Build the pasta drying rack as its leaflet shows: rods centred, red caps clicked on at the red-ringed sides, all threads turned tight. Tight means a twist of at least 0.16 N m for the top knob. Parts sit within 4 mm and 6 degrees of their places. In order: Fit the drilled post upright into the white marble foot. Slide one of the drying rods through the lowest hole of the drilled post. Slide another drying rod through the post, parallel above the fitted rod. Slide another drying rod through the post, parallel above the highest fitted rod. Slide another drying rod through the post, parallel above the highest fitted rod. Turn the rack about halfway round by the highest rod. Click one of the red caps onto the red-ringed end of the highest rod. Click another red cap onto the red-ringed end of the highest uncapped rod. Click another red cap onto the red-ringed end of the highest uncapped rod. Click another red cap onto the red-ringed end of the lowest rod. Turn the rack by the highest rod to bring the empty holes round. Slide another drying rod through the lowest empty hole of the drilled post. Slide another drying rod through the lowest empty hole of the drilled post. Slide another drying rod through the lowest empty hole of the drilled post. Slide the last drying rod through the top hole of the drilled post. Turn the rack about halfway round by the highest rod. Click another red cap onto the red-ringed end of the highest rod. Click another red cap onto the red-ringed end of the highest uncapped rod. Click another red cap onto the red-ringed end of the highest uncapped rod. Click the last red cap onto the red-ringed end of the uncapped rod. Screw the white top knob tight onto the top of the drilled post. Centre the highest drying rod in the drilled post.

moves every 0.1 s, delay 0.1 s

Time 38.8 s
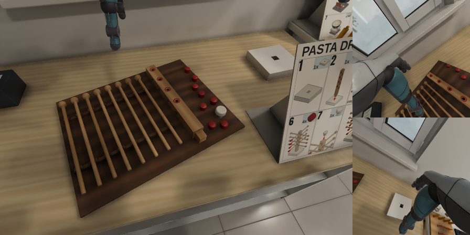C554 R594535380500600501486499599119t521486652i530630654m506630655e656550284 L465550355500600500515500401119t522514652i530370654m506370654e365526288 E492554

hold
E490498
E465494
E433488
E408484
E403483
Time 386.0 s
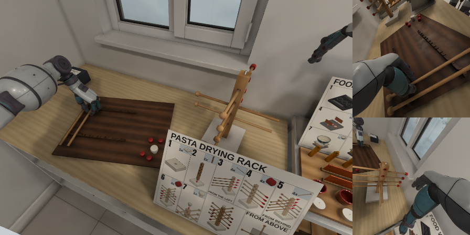C548 R613564353500600501462499593119t521486652i530630653m506630655e662553232 L386662410479598503403479513007t521457654i534429655m509429655e367588309 E517548

Lt501485496i499503498m500507498
Lt502481495i499505498m499509497
Lt502484495i499507498
hold
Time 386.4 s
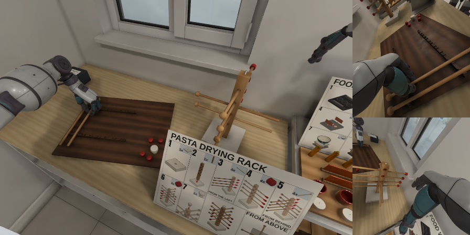C548 R613564353500600501462499593119t521486652i530630653m506630655e662553232 L386663410479598503403479513005t521454653i534429654m509429655e367588309 E517548

hold
Lm500509496
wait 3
L500484500
L503468500500499500500
L514452501500495500500
L528450500500491500500e489484497
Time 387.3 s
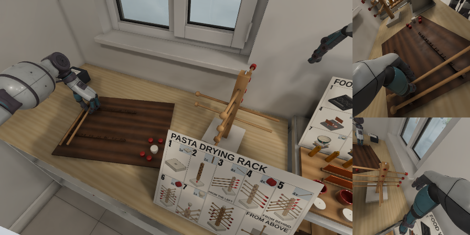C548 R613564353500600501462499593119t521486652i530630653m506630655e662553232 L386657410479598503403479513004t522455653i534429655m510430655e365585308 E517548

L540450500500487500500
L547454500500485500500
L551458499499484499500
L552459500500484499500
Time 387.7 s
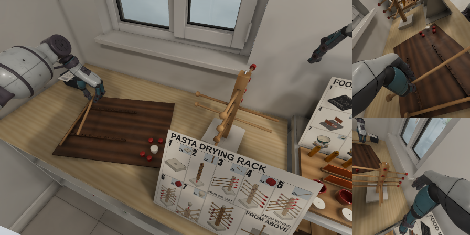C548 R613565353500600501462499593119t521486652i530630653m506630655e662553233 L400638411478597499403478497004t522455653i534429655m510430655e362581307 E517548

L554460500500483499500
L555462500500482499500
L556464500500482499500
L557467500500482499500e514498516
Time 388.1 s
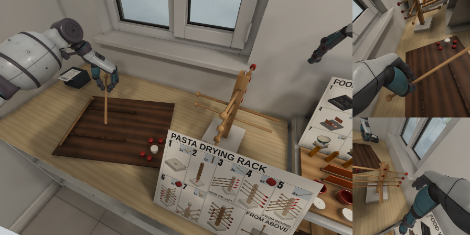C548 R613565353500600501462499593119t521486652i530630653m506630655e663553232 L422621410479598494406478474004t522455653i534429655m510430655e364579310 E517548

L559470500500482499500
L560472500500481499500
L562475499500480499500
L562478499500480500500
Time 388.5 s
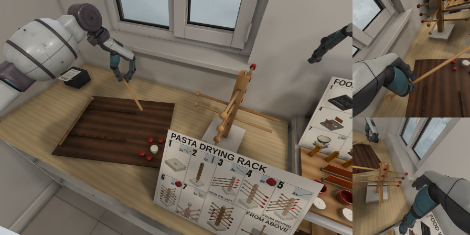C548 R613564353500600501462499593119t521486652i530630653m506630655e662553232 L445609410481598489415478451004t522455653i534429655m510430655e371579317 E517548

L563482500500480500500
L564485500500480500500
L564489499500480500500
L562492498500482500500
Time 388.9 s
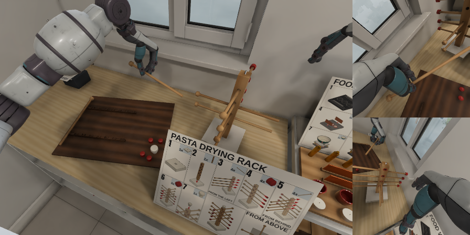C548 R613564353500600501462499593119t521486652i530630653m506630655e662553232 L470601410485598484432478430004t522455653i534429655m510430655e385581327 E517548

L552495495501486500500
L541497491501491500500e525502511
L531499488e517501507
L527499486500499499500
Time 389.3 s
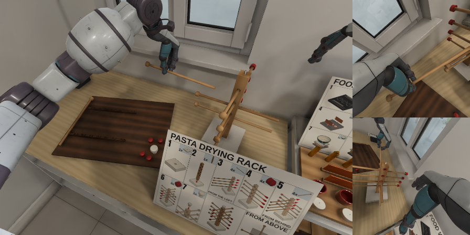C548 R613565353500600500463499593119t521486652i530630653m506630655e662553232 L492599408488598482448478417004t522455653i534429655m510430655e399583334 E517548

L524500487
L522500488
L513500493500500500500
L505500497
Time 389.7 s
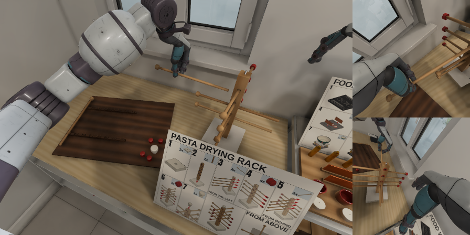C548 R613564353500600501462499593119t521486652i530630653m506630655e662553232 L502599403489598482449479417004t522455653i534429655m510430655e405584336 E517548

hold
Lt500485495m499509495
hold
hold
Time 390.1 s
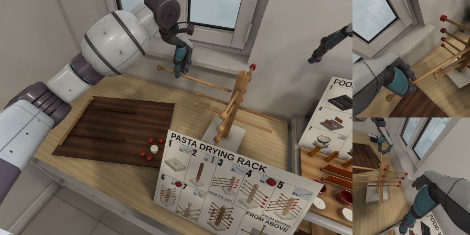C548 R613564353500600501462499593119t521486652i530630653m506630655e663553232 L504599402489598482449479417004t522455653i534429655m510430655e406584336 E517548

hold
hold
hold
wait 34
L501502502499501498500
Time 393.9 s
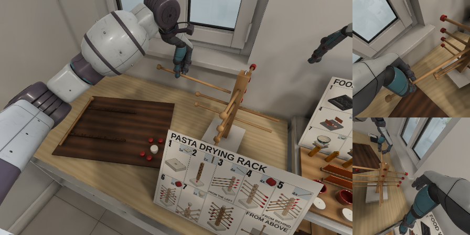C548 R613564353500600501462499593119t521486652i530630653m506630655e662553232 L504599402489598482449479417004t522455653i534429655m510431654e406584336 E517548

L502503503498502496500
L503503501498502497500
L505500498
L508500496
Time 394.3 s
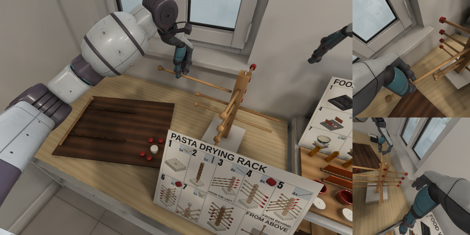C548 R613564353500600501463499593119t521486652i530630653m506630655e663553232 L505600402492598480446479418004t522455653i534429655m510431654e406585336 E517548

L509499495
L506500496
hold
hold
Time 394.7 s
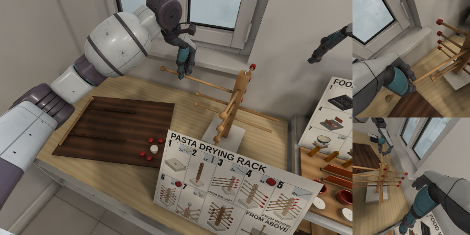C548 R613564353500600501462499593119t521486652i530630653m506630655e662553232 L507600401492598480446479418004t522455653i534429655m510431654e408586336 E517548

L500500500
hold
hold
hold
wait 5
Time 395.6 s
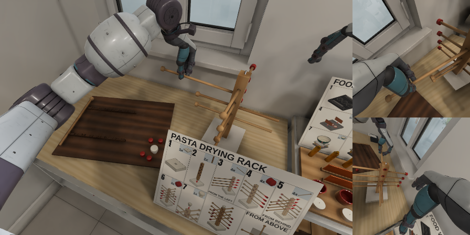C548 R613564353500600501462499593119t521486652i530630653m506630655e662553232 L507600401492598480446479418004t522455653i534429655m510431654e408586336 E517548

hold
hold
hold
hold
hold
Lt500485495m499508497
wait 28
L510500494
L521499488
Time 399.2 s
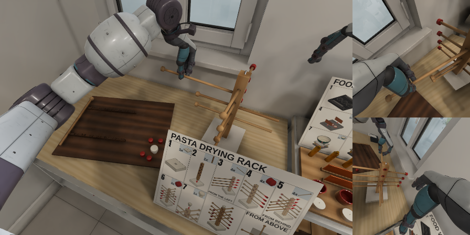C548 R613564353500600501462499593119t521486652i530630653m506630655e662553232 L507600401492598480446479418004t522455653i534429655m509430654e408586336 E517548

L534499480
L541499476
L545500473
L546500472e531502507
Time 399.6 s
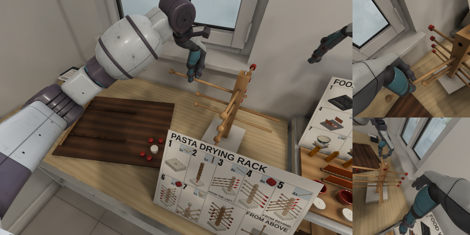C548 R613564353500600501462499593119t521486652i530630653m506630655e662553232 L519599394492598480447479418004t521455653i534429655m509430654e416588338 E517548

L545500473t500486495
L544500474
L537500478
L528500483t500489497i499505498m499506497
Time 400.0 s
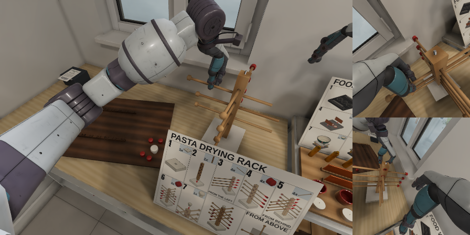C548 R613564353500600501462499593119t521486652i530630653m506630655e662553232 L537600383492598480447479418005t521455653i534429655m509431654e429589340 E517548

L515500491500500500500t500496499i500502499m500502499
L505499497t500501500i500499500m500499500
hold
Li500499500m500499500
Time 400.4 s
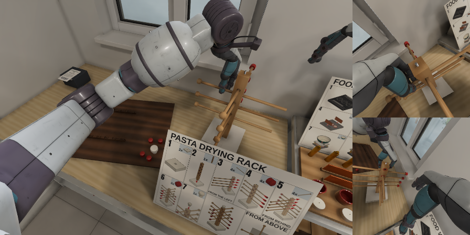C548 R613564353500600501463499593119t521486652i530630653m506630655e662553232 L544599379491598480447478418006t522456654i534429655m509430654e435589341 E517548

Lt500501500i500499500m500499500
Lt500503500i500497500m500497500
Lt500505500i500495500m500494500
Lt500503500i500496500
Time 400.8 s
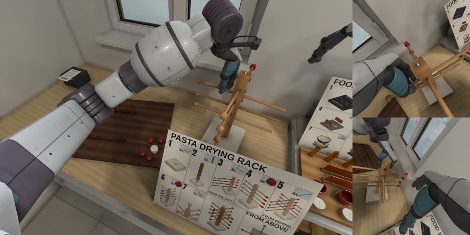C548 R613564353500600501462499593119t521486652i530630653m506630655e662553232 L544599379492598480447479418010t521458654i534427655m509428655e435589341 E517548

Li500498500
hold
hold
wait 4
L497486501
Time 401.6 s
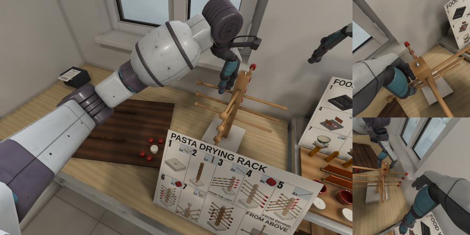C548 R613564353500600501463499593119t521486652i530630653m506630655e662553232 L544599379492598480447479418018t521461654i534423655m509423655e435589341 E517548

L492474505
L476475515
L459488524
L448496530e459493497
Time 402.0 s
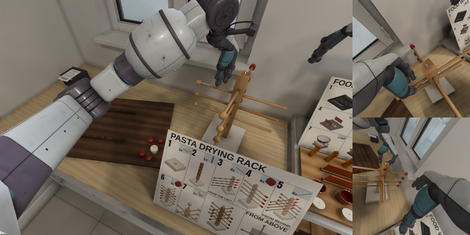C548 R613565353499600501463499593119t521486652i530630653m506630655e662553233 L538592382491598480446479418018t521461654i534423655m509423655e433586343 E517548

L445497530500502500500
L442500525500505500500
L439502519500509500500
L436504514501512500500
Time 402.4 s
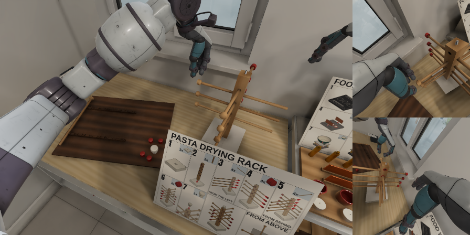C548 R613564353500600501462499593119t521486652i530630653m506630655e662553232 L516591393491598480443479421018t521461654i534423655m509423655e417583340 E517548

L434506511501514501500
L433508510500515501500
L433511510500515501500
L434514510500515500500e454494476
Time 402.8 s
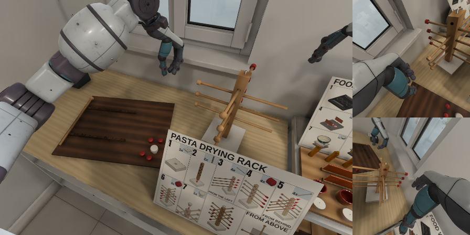C548 R613564353500600501462499593119t521486652i530630653m506630655e663553232 L489593398487598484428479433018t521461654i534423655m509423655e397583333 E517548

L434516509500515500500
L435518509500515500500
L436520509500514500500
L436523509500514501500
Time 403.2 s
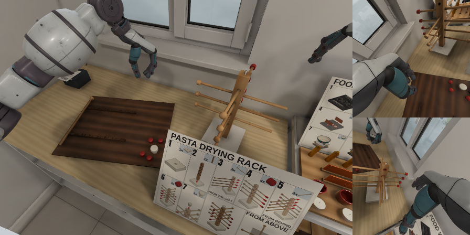C548 R613564353500600501462499593119t521486652i530630653m506630655e663553232 L463600402484598488416480450018t521461654i534423655m509423655e379581323 E517548

L437525510501514501500
L438527509501514501500
L439529508500514501500
L439530508500514501500
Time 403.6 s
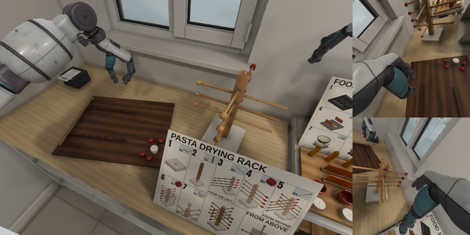C548 R613564353500600501462499593119t521486652i530630653m506630655e662553232 L437610405481598492408480467018t521461654i534423655m509423655e368580314 E517548

L440532508500514501500
L441533509501514500500e489497490
L442535508501514501500e493498493
L442536508501513501500e497500496
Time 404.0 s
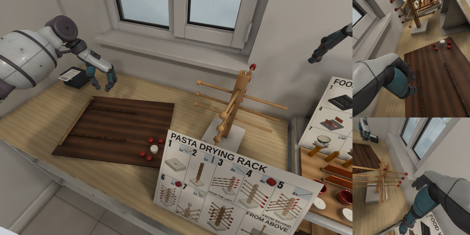C548 R613564353500600501463499593119t521486652i530630653m506630655e662553232 L413623409480598496403480485018t521461654i534423655m509423655e362579308 E517548

L444538508501513501500e501503499
L445540507500513501500e504504503
L447540507500513501500
L454538507501511501500
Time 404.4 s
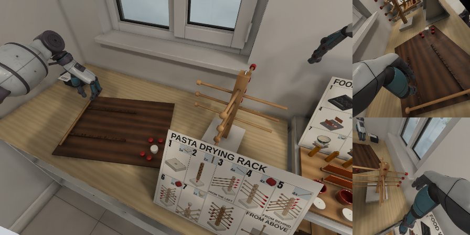C548 R613564353500600501463499593119t521486652i530630653m506630655e662553232 L390638412480598500402480503018t521461654i534423655m509423655e362580308 E517548

L463536506501509502500
L479530503
L492523501
L499512501
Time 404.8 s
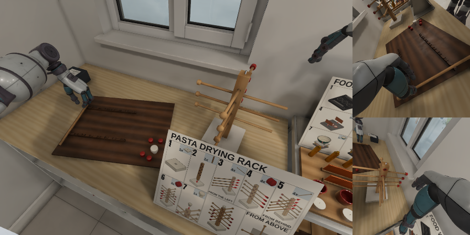C548 R613564353500600501463499593119t521486652i530630653m506630655e663553232 L377651413480598503403480513018t521461654i534423655m509423655e366582311 E517548

hold
L501500500
hold
hold
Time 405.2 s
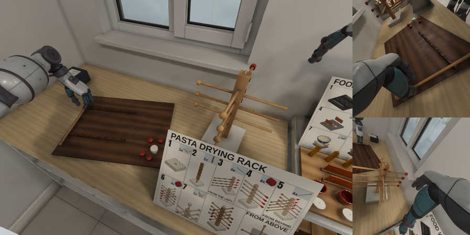C548 R613564353500600501462499593119t521486652i530630653m506630655e662553232 L377654414479598503403478513018t521461654i534423655m509423655e367583311 E517548

hold
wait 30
L498510497
L497519494
L497524494
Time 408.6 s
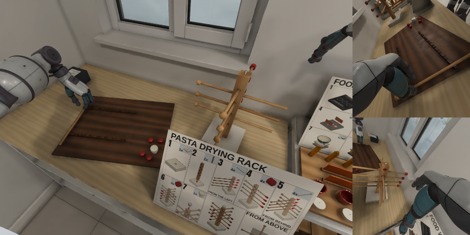C548 R613564353500600501462499593119t521486652i530630653m506630655e662553232 L377654413479598503403478513018t521461654i534423655m509423655e367584311 E517548

L498518498
L499511499
hold
hold
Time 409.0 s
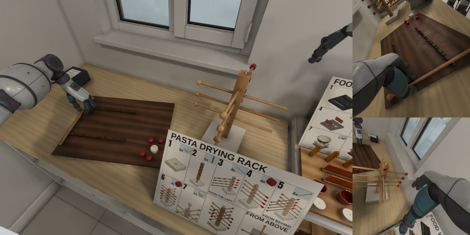C548 R613564353500600501462499593119t521486652i530630653m506630655e663553232 L376662412479598503403479513018t521461654i534423655m509423655e368587310 E517548

L500499500t500497500i500502500m500502500
Lt500493500i500505500m500505500
Li500505500m500505500
Lt500494500i500506500m500505500
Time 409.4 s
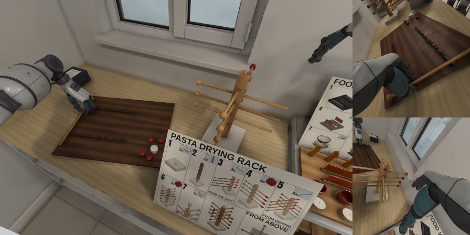C548 R613564353500600501462499593119t521486652i530630653m506630655e662553232 L376662412479598503403478513013t521459654i534425655m509425655e367587310 E517548

Lt500499500i500506500m500506500
Lt500496498i499502499m499502499
Lt501490496i499503498m499503498
Lt502483494i498505497m499504496
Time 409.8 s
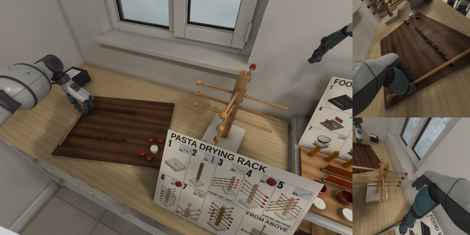C548 R613564353500600501462499593119t521486652i530630653m506630655e662553232 L376662412479598503403478513007t521457654i534430655m510429655e367587310 E517548

Lt502483495i499506498m500506497
Lt501485495
Li499507498
Lm499507497
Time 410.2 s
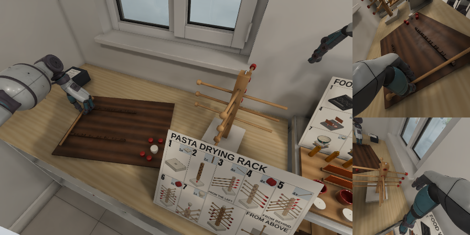C548 R613564353500600501462499593119t521486652i530630653m506630655e662553232 L376662412479598503403478513005t521454653i534428655m510428654e367587310 E517548

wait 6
L500497500
L501484500
L503468500500499500500
L513453500500496500500e487483496
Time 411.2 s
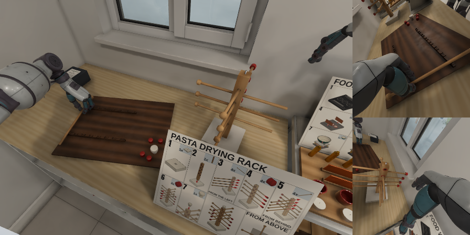C548 R613564353500600501462499593119t521486652i530630653m506630655e662553232 L376658412479598503403478513005t521454653i534429655m509428654e367586309 E517548

L526447499499493500500e487483495
L537446499499489500500e489485496
L544450499499487499500e492490497
L547451500500486499500
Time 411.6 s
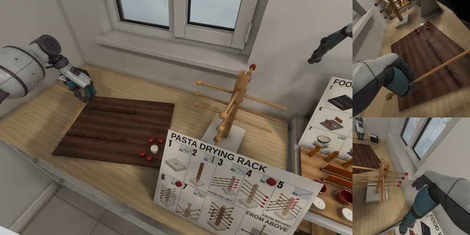C548 R613565353500600501462499593119t521486652i530630653m506630655e662553233 L387638411478597500403478502005t521454653i534429655m509428654e362580308 E517548

L549453500500486499500
L550454500499486499500
L551455500499485499500
L553457499500485499500
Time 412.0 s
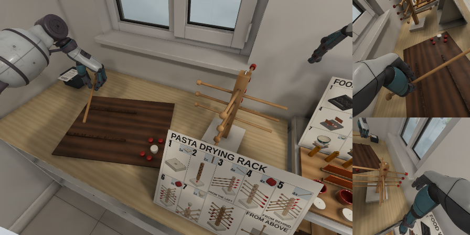C548 R613564353500600501462499593119t521486652i530630653m506630655e662553233 L407619411478598495404478483005t521454653i534429655m509428654e361577308 E517548

L554459499500485499500
L556461499500484499500
L557463500499483499500e517496519
L559467499499483499500
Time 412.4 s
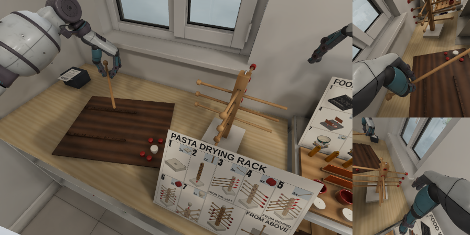C548 R613564353500600501462499593119t521486652i530630653m506630655e662553232 L429603411480598491410478462005t521454653i534429655m509428654e365576314 E517548

L559469499500483499500
L561472499500483499500
L562475499500482499500
L564479499500482500500
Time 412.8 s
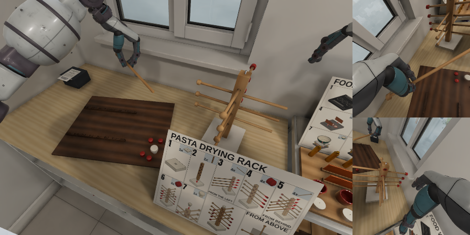C548 R613564353500600501462499593119t521486652i530630653m506630655e662553232 L453591410484598486422479442005t521454653i534429655m509428654e375575322 E517548

L565483499500482500500
L566487499500482500500
L563491498500482499500
L554494494500487499500
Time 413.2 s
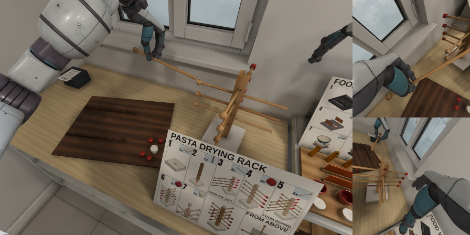C548 R613564353500600501462499593119t521486652i530630653m506630655e662553232 L479584409488598482439478424005t521454653i534429655m509428654e391575333 E517548

L542496491500492500500
L532498488500496500500t501487496i498508497e519500508
L528499487e514500505
L525500486
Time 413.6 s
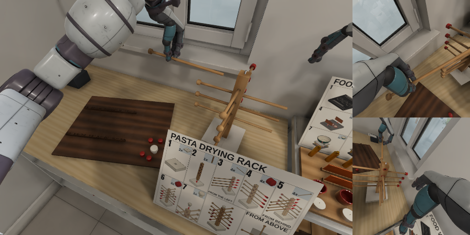C548 R613564353500600501463499593119t521486652i530630653m506630655e662553232 L496583406490598480448478418005t521454653i533429655m509428654e403576338 E517548

L521500487
L513500492
hold
hold
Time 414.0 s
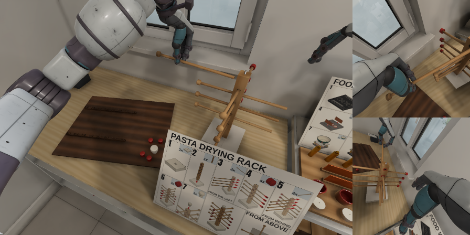C548 R613565353500600501463499593119t521486652i530630653m506630655e662553232 L503583402490598481447478418005t521454653i533429654m509429654e408577340 E517548

hold
L499500500500499500500
L500500500
hold
